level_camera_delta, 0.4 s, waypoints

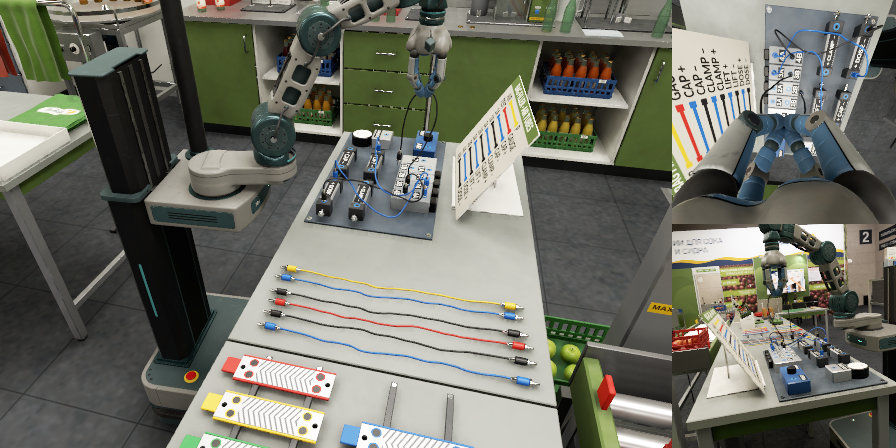R 223 424 1171, 0 100 0, -58 0 81, 4, tips 0 -12 159, 11 0 159, 0 12 159, -10 0 160. Base. Camera 1584, 0 59 81, 100 1 0

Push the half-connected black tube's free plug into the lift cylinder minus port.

R500500500500500500496t500515492i482500490m500481489r520500488 B500500500
